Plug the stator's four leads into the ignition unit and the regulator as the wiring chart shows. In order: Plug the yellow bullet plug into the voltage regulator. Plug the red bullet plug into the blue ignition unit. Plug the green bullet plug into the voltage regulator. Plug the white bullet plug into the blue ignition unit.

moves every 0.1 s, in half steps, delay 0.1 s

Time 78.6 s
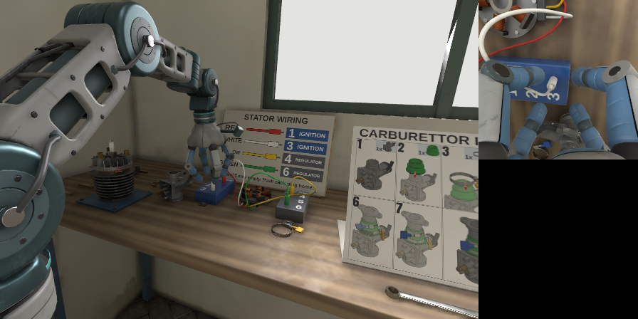C514 R482551422511598514411516458054t500463658i536500657m500536658r464500658e455478341

R487414460548498484500
R484420454554498484500
R480428456553498486500
R480444461540498490500
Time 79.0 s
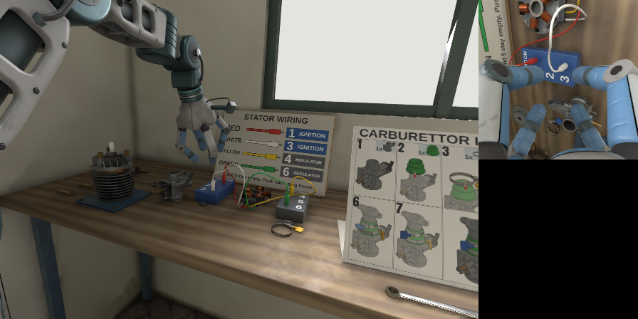C514 R479533414520586547414539466055t500463658i537500657m500537658r463500658e446467311

R484460469524500493500
R493480484
R499494496503500500500
hold
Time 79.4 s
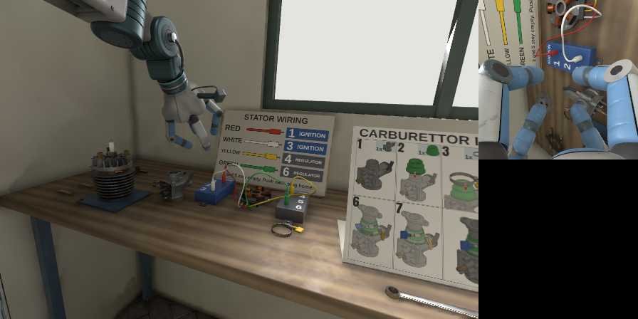C514 R476525409524577560416547473055t500463658i537500657m500537658r463500658e443464301

hold
R504514507494500503500t500506500i494500500m500495500r506500500
R510530516490500504500i490500500
R512544527483500508500t500506500i495500500m500495500r506500500
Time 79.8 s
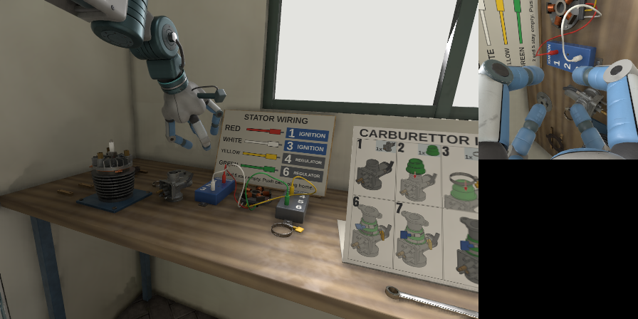C514 R477527410523578558416546472050t500466658i534500657m500535658r465500658e444465305

R512554530474502511500t500506500i495500500m500495500r506500500
R515564536467502515500i497500500m500495500r505500500
R513572540463502516500t500503499i497500499m500497499r504500499
R513574537464502515500t500508496i487500495m500488495r513500495e537552608
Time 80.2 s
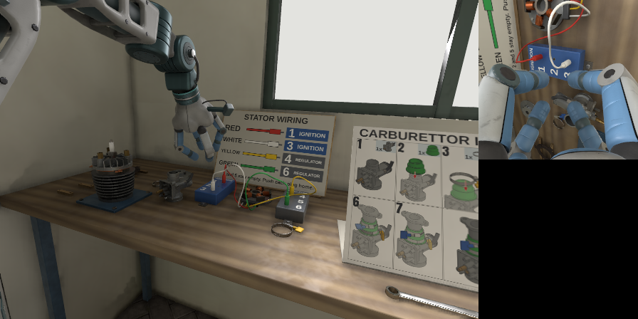C514 R479538415517588544412534466039t500472658i528500658m500530658r471500658e450469318

R512574533470502512500t500501500i499500500m500498500r501500500e532556597
R511568526484502507500
R508562520494500503500
R505550511500500500500
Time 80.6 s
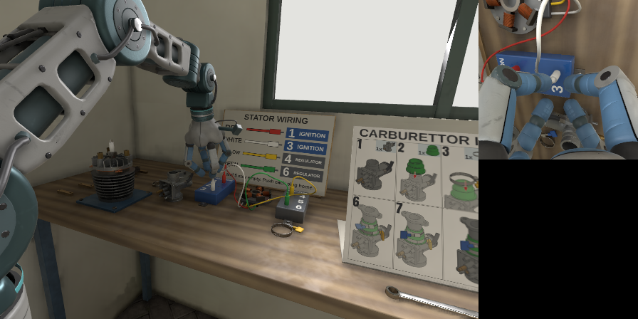C514 R481554422509597524409518461031t500475657i524500656m500525656r476500657e456480337

R504542507t500499500
R503532503
R500522503
R497512500
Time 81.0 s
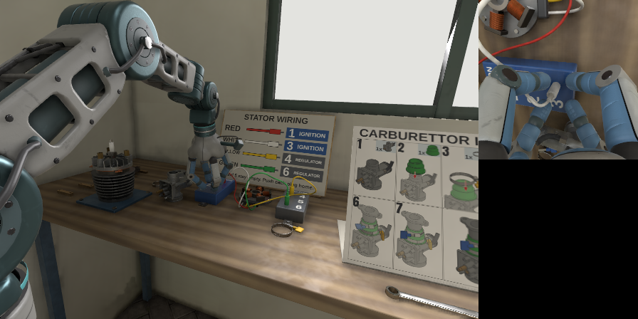C514 R482563424509597523409518461034t500474657i526500657m500526657r474500658e457483341

hold
hold
hold
Rt500506500i495500500m500494500r506500500
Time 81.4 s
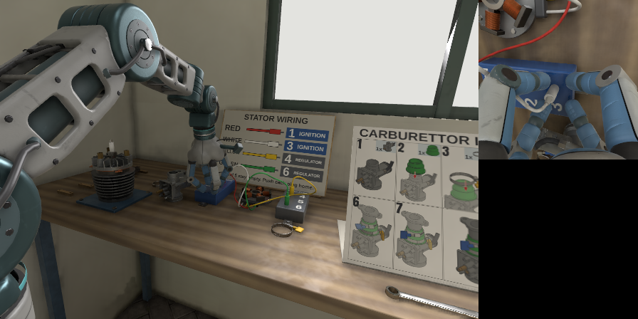C514 R482564424509597524409518461034t500473657i526500657m500526657r474500658e457484341

R500500497t500503500i499500500m500498500r502500500
R499500496t500504498i493500497m500493497r508500497
R497500494t500505500i495500500m500495500r505500500
Rt500504501i497500501m500496501
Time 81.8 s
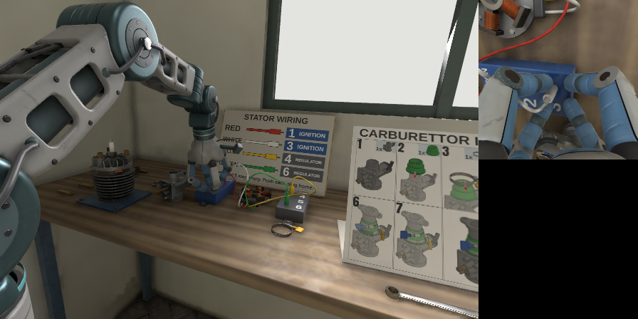C514 R482564423509597524410518461024t500478656i522500656m500521656r479500657e457484340

Rt500498501i498500502r498500501
Ri496500501m500496501
Rt500504499i498500499m500497499r504500499
Rt500509497i493500496m500492496r511500496
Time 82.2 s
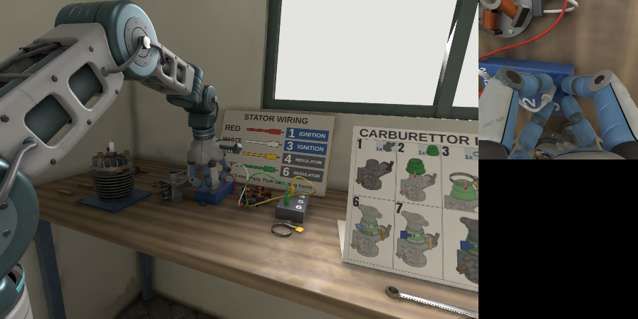C514 R482564423509597524410518461020t500478658i518500658m500517658r479500658e457483340

Rt500512495i489500493m500488493r516500493
Rt500512495i488500493m500488493r517500492
R501500499
Ri494500497
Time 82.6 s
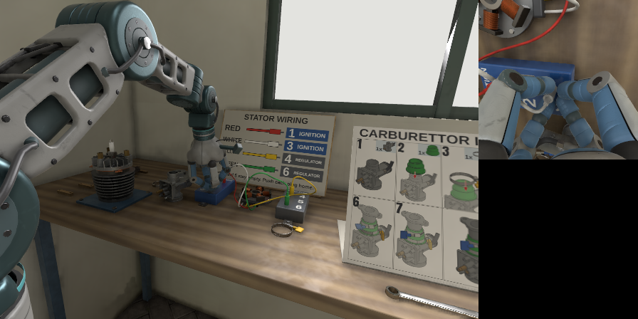C514 R482564423509597524410518461009t500482657i511500653m500509653r482500657e457483340

R501498499493500501500t500516492i486500492m500486492r524500487
R500496500481500507500t500519489i481500488m500482488r529500482
R501496501476500509500t500519489i481500488m500481488
R500496500474500511500m500482488r529500482
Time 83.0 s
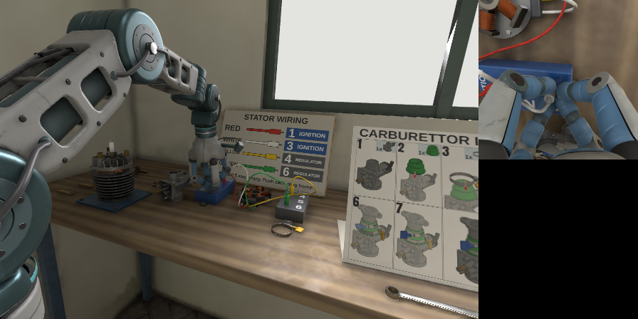C514 R482564423505599514409510460006t500483657i510500653m500508653r482500657e459485346

R499500499480502508500
R500506497491500503500
R499512496500500500500
R499520493501500499500
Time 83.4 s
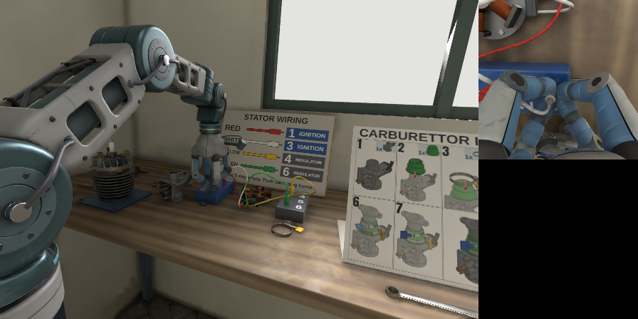C514 R482564423502600506409505459006t500483656i510500653m500508653r482500657e460487351

R500522494501500499500
hold
hold
R499506493
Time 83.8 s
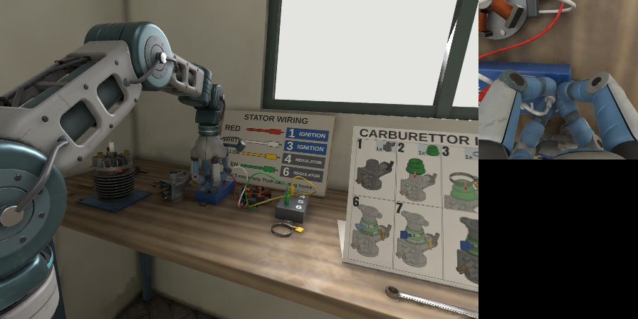C514 R482565424504599509409507460006t500483656i510500653m500508653r483500657e460487350

R499496493e500504500
R499496496
hold
hold
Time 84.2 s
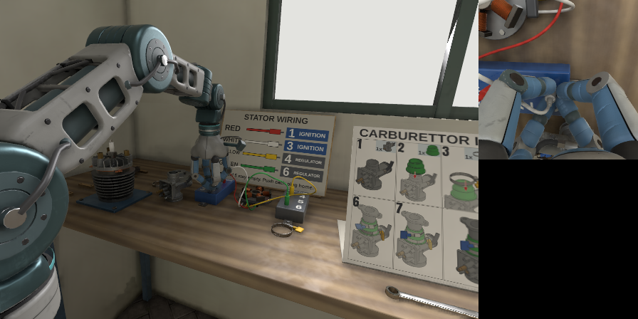C514 R482564423503600508409506460006t500483656i510500653m500508653r482500657e460487350

hold
R500500494t500512493i489500493m500490493r521500488
R499498496t500500498i504500501m500506501r504500496
R499496496t500493501i513500504m500515504r494500500
R500488497t500488501i518500504m500520504r488500500
R499478499t500491501i513500503m500514503r491500500
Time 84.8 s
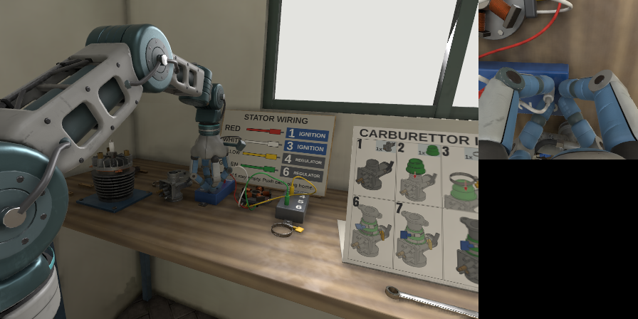C514 R482563423503600508409506460025t500476657i520500656m500520656r477500657e460487350

R499462499t500485501i517500502m500517502r484500501
R497444497t500491501r490500501
R496424490506500497500t500494500r493500500
R493412481516500493500
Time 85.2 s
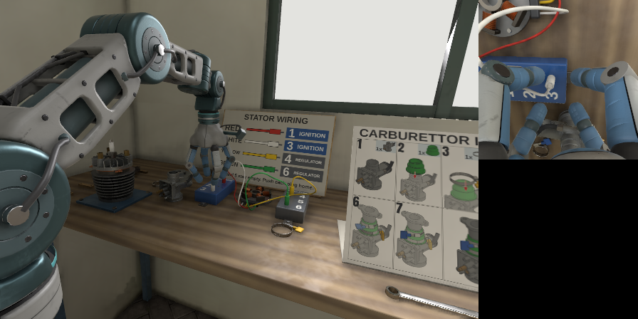C514 R482552422504599509409507460053t500463658i536500658m500536658r464500658e459482347

R489410469536500485500
R485414461553500480500e454440351
R481420454557500479500
R480430453553500480500
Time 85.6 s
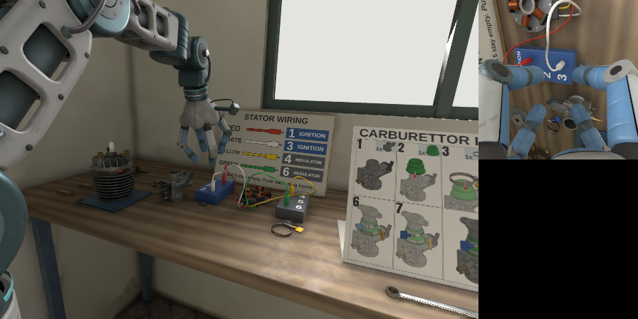C514 R479534415516590541411532467055t500463658i537500658m500537658r463500657e450470319

R482446461540498484500
R487460469527498491500
R493478484513500496500
hold
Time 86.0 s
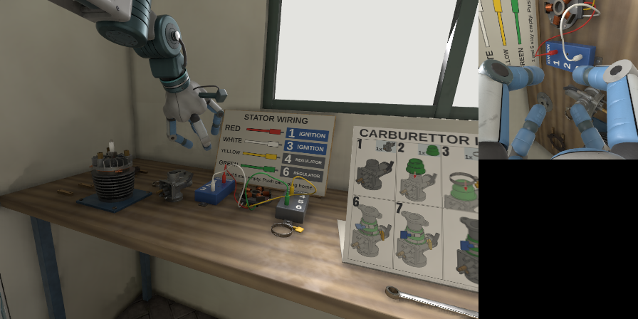C514 R476524409523577560415546475055t500463658i537500658m500537658r463500657e443464301

hold
hold
hold
R501500499
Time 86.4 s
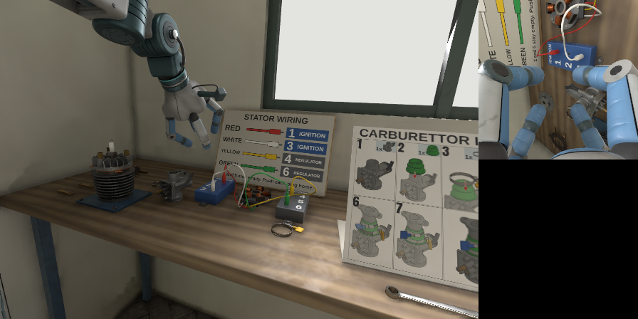C514 R476524409523577560415545475055t500463658i537500658m500537658r463500657e443464301

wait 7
R499500501
hold
hold
hold
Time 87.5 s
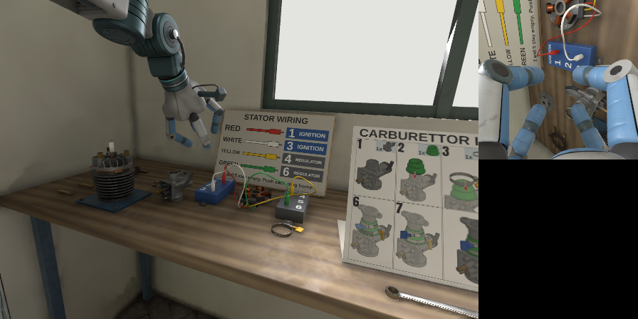C514 R477524409523577559415545475055t500463658i537500658m500537658r463500657e443464301

done
